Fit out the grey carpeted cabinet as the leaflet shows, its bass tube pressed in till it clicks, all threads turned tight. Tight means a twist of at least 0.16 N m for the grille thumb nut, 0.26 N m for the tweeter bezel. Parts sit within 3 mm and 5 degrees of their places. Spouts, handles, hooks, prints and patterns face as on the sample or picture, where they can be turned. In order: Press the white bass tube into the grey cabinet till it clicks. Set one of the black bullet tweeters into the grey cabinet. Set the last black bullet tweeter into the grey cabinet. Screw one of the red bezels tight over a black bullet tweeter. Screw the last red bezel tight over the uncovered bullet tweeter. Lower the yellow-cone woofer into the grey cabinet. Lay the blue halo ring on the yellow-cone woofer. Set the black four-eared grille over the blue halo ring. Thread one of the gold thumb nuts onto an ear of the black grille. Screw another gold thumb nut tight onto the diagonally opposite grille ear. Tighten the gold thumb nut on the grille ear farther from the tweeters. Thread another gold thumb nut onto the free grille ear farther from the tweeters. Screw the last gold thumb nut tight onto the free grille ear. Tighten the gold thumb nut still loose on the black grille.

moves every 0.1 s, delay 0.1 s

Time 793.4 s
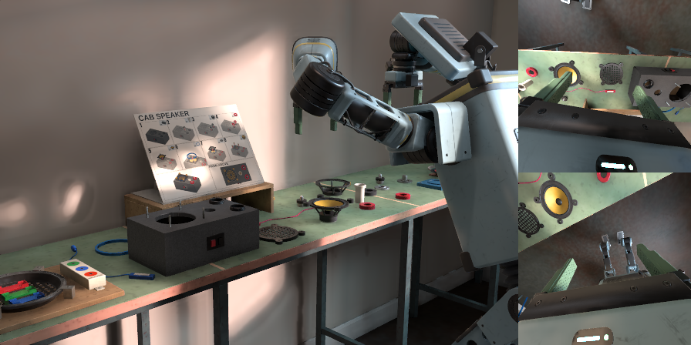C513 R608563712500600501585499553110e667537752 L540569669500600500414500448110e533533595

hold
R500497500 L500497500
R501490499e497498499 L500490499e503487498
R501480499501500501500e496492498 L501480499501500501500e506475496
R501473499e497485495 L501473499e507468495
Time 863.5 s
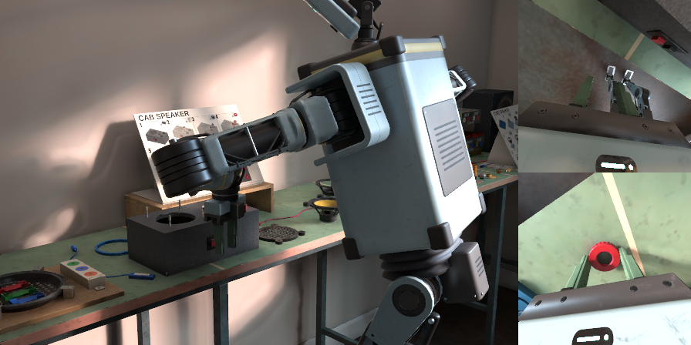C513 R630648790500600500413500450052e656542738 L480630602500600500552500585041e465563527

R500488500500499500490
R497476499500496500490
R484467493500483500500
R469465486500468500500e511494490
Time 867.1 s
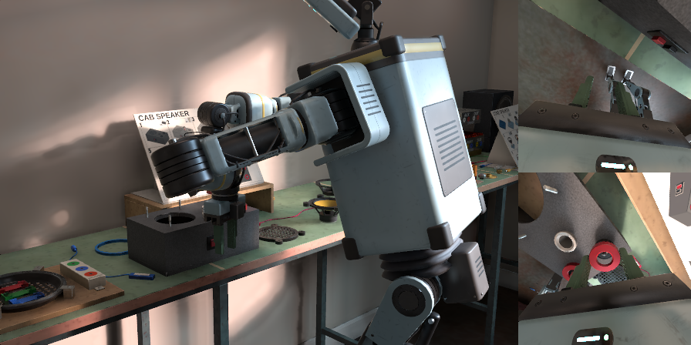C513 R468614673500600500472499596052e534558716 L480630602500600500552500585041e465563527

hold
hold
hold
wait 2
R499505499
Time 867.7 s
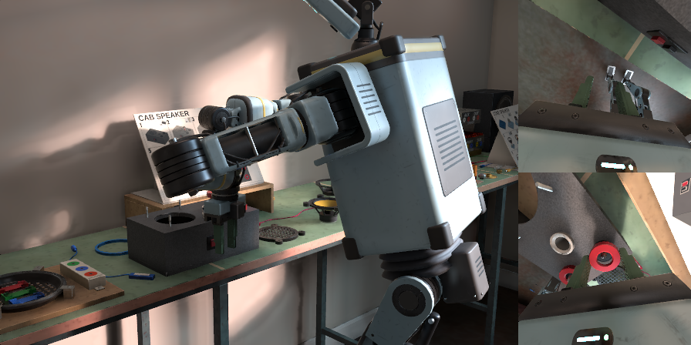C513 R469614674500600500472500596052e534558716 L480630602500600500552500585041e465563527

R498510498499501499500
R499512498
R500509499500501500500
R499506500
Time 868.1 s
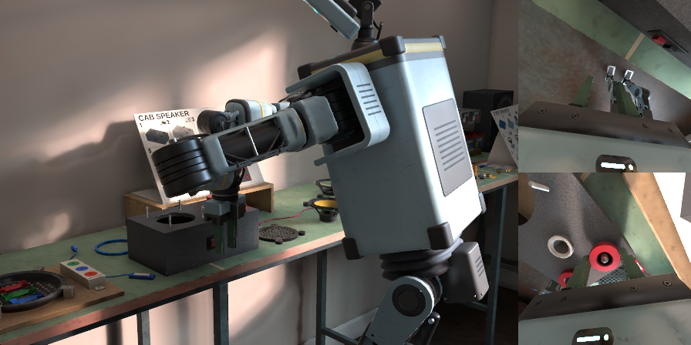C513 R468618673501600500474501596052e533559714 L480630601500600500552500585041e465563527

hold
hold
hold
R500504500500508500500
R499503500500519500500
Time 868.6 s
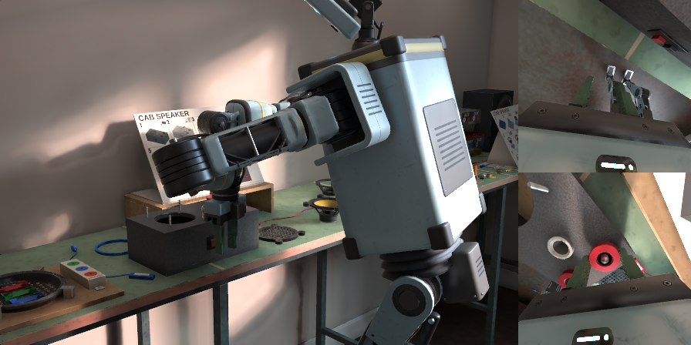C513 R468618673501600500475501597052e533560715 L480630601500600500552500585041e465563527

R499503500501533500500
R499503500501546499500
R500503500501552499500
R500503500501553499500
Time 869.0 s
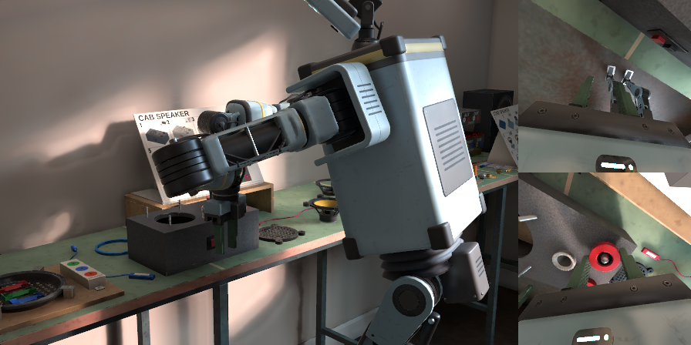C513 R468618673501600499528501596052e534561715 L480630602500600500552500585041e465563527

R500503500501553499500
R499503500501554499500
R499503500501554498500
R499503500501554498500
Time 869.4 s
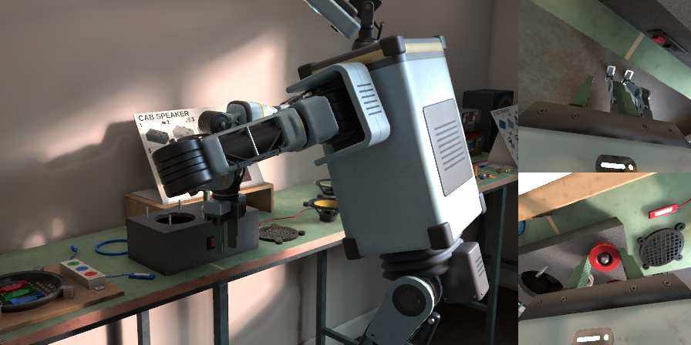C513 R468618673500600499587501549052e534563715 L480630602500600500552500585041e465563527

R499503500501554498500
R499503500501554498500
R499503500501553498500
R499502500501553498500e500509496
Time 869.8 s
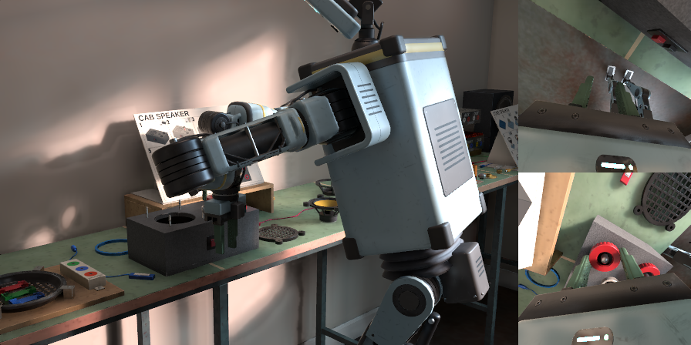C513 R468618673500600500596500472052e534564714 L480630601500600500552500585041e465563527

R499502500500554498500
R499502500500554499500
R498502500500554499500
R498502500500554499500
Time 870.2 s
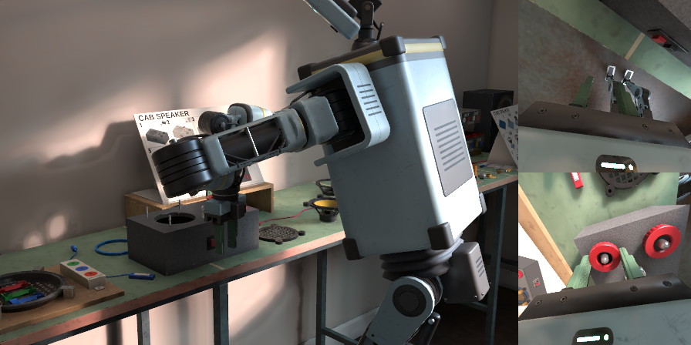C513 R469618673500600500549500413052e535568713 L480630601500600500552500585041e465563527

R498503501500554499500
R498503501500554499500
R498503501500554499500
R498503501500554500500
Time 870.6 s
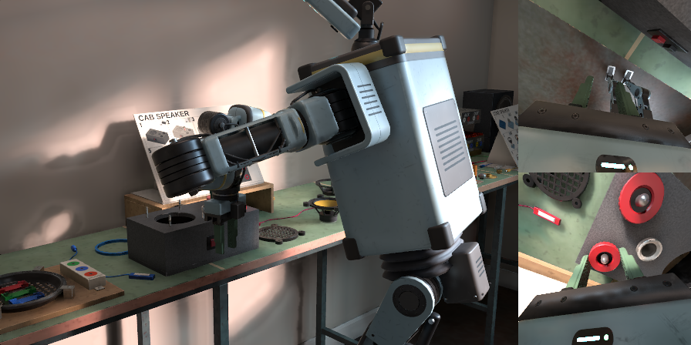C513 R469618673501600500473500404052e535571712 L480630601500600500552500585041e465563527

R498503502501553500500e502512494
R498503502501554499500
R499503502501554499500
R499503502501554499500
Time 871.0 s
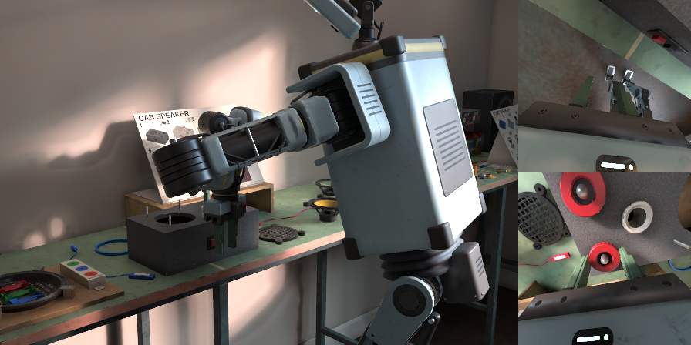C513 R468618673500600499413499451052e536575710 L480630601500600500552500585041e465563527

R499503502501554498500
R499503502501554498500
R499503503501554498500
R500503503501550498500
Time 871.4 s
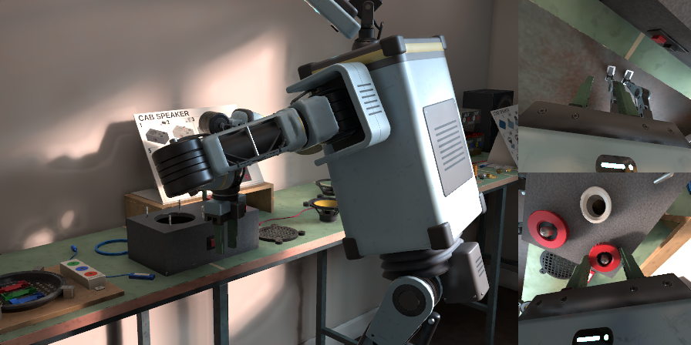C513 R468618673499600499404499526052e536579708 L480630601500600500552500585041e465563527

R500503503501532498500
R500503502500513498500
hold
hold
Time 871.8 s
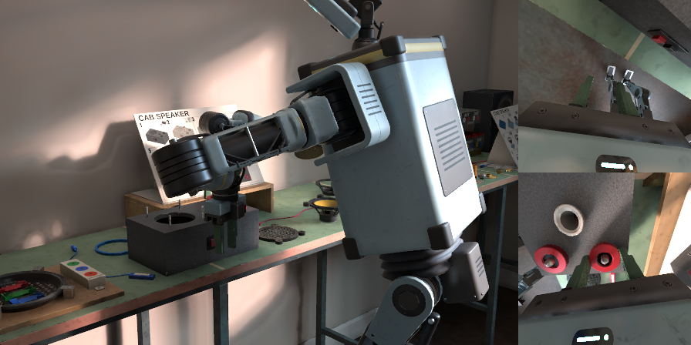C513 R468618673499600500421499561052e537580706 L480630601500600500552500585041e465563527

R500501503500492499510
R500499503500481499500
R500498501499466499500
R500498499499453500500e497485508
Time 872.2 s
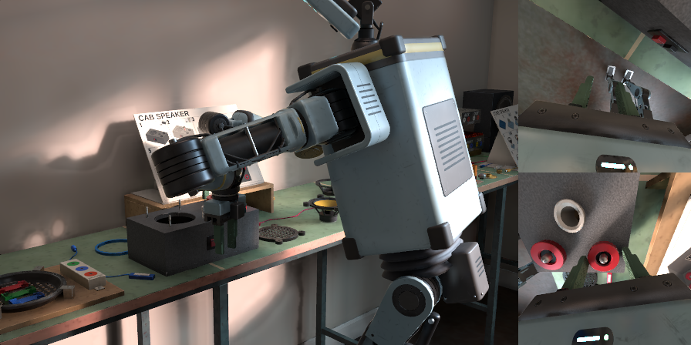C513 R468618674500600500410500544062e536578708 L480630602500600500552500585041e465563527

R500500499500448500500
R500500500500446500500
R500500500499446500500
R500499500499446501500
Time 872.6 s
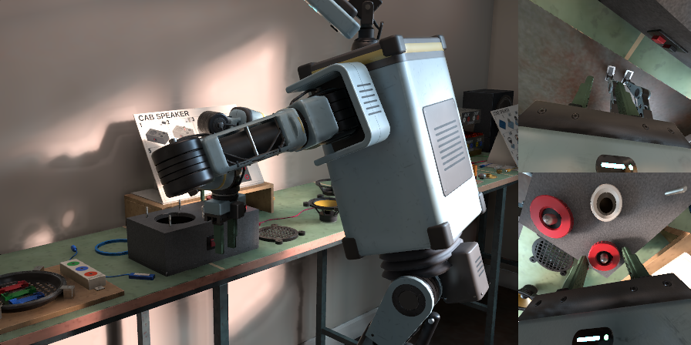C513 R468618673501600500405501469062e535573710 L480630601500600500552500585041e465563527

R500500500499446501500
R500500500499446501500
R500500500499446501500
R500500500499445500500
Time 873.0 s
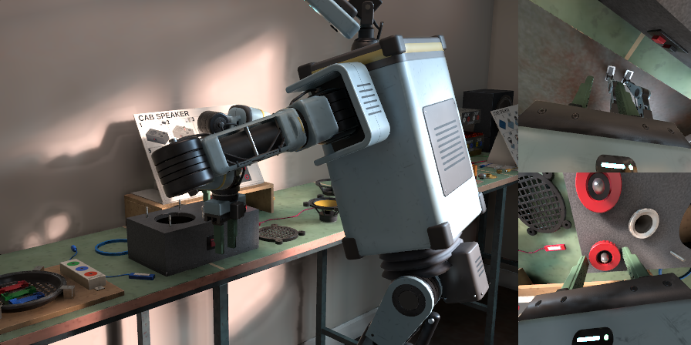C513 R468618673500600500455500411062e535569712 L480630601500600500552500585041e465563527

R500500500500445500500
R500500499500446501500
R500500499499446501500
R500500500499446501500
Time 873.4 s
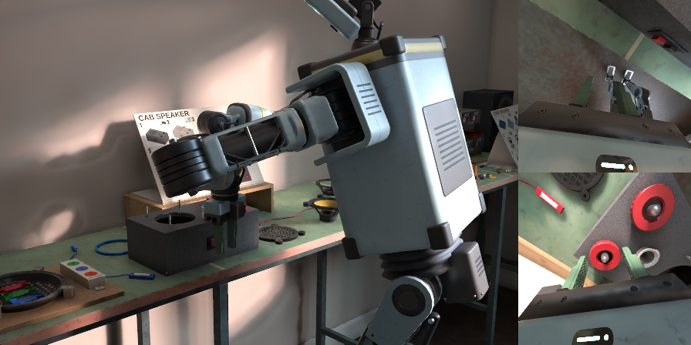C513 R468618673501600500534500406062e534566713 L480630601500600500552500585041e465563527

R500500500499446501500
R500500500500446500500
R500500500500446501500
R500500499499446501500
